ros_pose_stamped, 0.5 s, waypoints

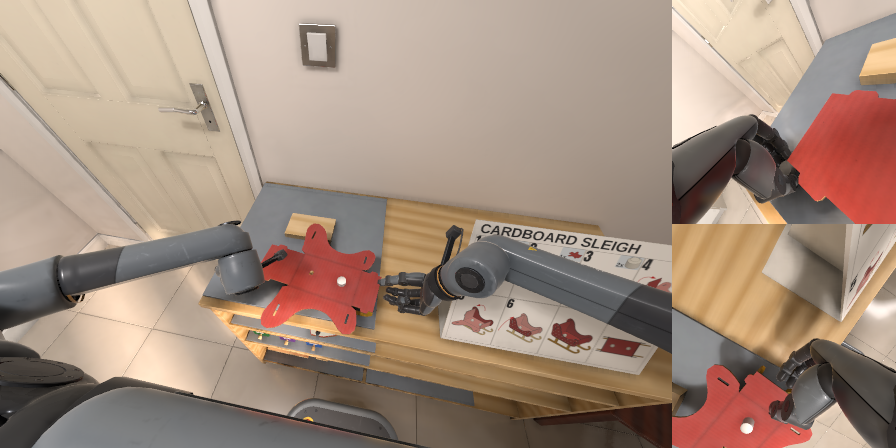R 409 -60 99, 14 87 -47, -7 -46 -89, 29, tips 17 24 124, 26 69 125, 6 70 125, -13 40 66. L 401 305 25, 0 -1 -100, -54 -84 1, 20, tips 17 -28 124, 25 -66 125, 6 -63 125, -13 -40 67. Base. Head 10 50. Camera 126 13 649, 63 11 -77, 17 -99 0
right_pose: {position: {x: 0.4093, y: -0.0596, z: 0.0991}, orientation: {x: -0.853, y: 0.068, z: -0.042, w: 0.515}}
right_gripper: {position: 0.0290}
right_thumb: {thumb_x: 0.0171, thumb_y: 0.0240, thumb_z: 0.1237}
right_index: {index_x: 0.0256, index_y: 0.0694, index_z: 0.1246}
right_middle: {middle_x: 0.0056, middle_y: 0.0695, middle_z: 0.1248}
right_ring: {ring_x: -0.0131, ring_y: 0.0403, ring_z: 0.0665}
left_pose: {position: {x: 0.4014, y: 0.3054, z: 0.0253}, orientation: {x: 0.959, y: -0.282, z: -0.001, w: 0.003}}
left_gripper: {position: 0.0205}
left_thumb: {thumb_x: 0.0171, thumb_y: -0.0277, thumb_z: 0.1236}
left_index: {index_x: 0.0252, index_y: -0.0659, index_z: 0.1245}
left_middle: {middle_x: 0.0056, middle_y: -0.0633, middle_z: 0.1246}
left_ring: {ring_x: -0.0131, ring_y: -0.0403, ring_z: 0.0667}
base: {forward: 0.0000, left: 0.0000, turn_left: 0.000}
head: {pan: 0.173, tilt: 0.874}

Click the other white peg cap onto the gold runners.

right_pose: {position: {x: 0.4095, y: -0.0599, z: 0.0987}, orientation: {x: -0.854, y: 0.067, z: -0.040, w: 0.515}}
right_gripper: {position: 0.0291}
right_thumb: {thumb_x: 0.0171, thumb_y: 0.0238, thumb_z: 0.1238}
right_index: {index_x: 0.0252, index_y: 0.0697, index_z: 0.1246}
right_middle: {middle_x: 0.0056, middle_y: 0.0701, middle_z: 0.1248}
right_ring: {ring_x: -0.0133, ring_y: 0.0399, ring_z: 0.0662}
left_pose: {position: {x: 0.4022, y: 0.3062, z: 0.0557}, orientation: {x: 0.960, y: -0.281, z: -0.002, w: 0.005}}
left_gripper: {position: 0.0157}
left_thumb: {thumb_x: 0.0171, thumb_y: -0.0277, thumb_z: 0.1238}
left_index: {index_x: 0.0249, index_y: -0.0573, index_z: 0.1246}
left_middle: {middle_x: 0.0056, middle_y: -0.0617, middle_z: 0.1246}
left_ring: {ring_x: -0.0132, ring_y: -0.0403, ring_z: 0.0668}
head: {pan: 0.172, tilt: 0.871}
